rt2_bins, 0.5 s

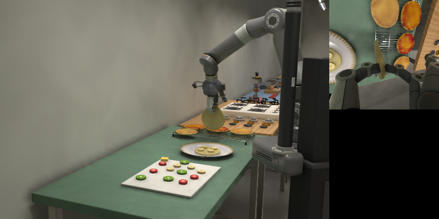R 568 153 171, 27 -22 -94, 71 -61 34, 4, tips 0 -17 157, 30 111 167, 0 11 159, -30 112 167. Base. Camera -1219 970 510, 94 -29 -17, -29 -96 1

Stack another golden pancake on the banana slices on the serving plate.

0 53 162 117 128 128 128 253 128 128 128 128 128 128 128 128 128 128 128 128 128 128 128
